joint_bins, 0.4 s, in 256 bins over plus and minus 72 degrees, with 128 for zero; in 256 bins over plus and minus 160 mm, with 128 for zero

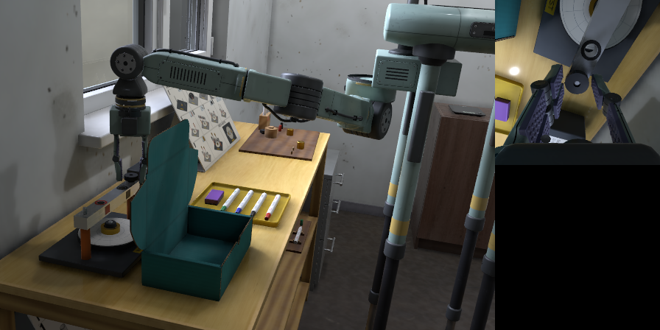R joints -70 105 91 59 -103 -97 -102, 719 418 131, 0 0 -100, 92 40 0, 37. Torso joints 616. Base. Camera 233 1385 521, 21 -92 -32, -97 -25 7

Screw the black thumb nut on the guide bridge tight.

128 130 131 128 125 130 49 79 128 128 128 128
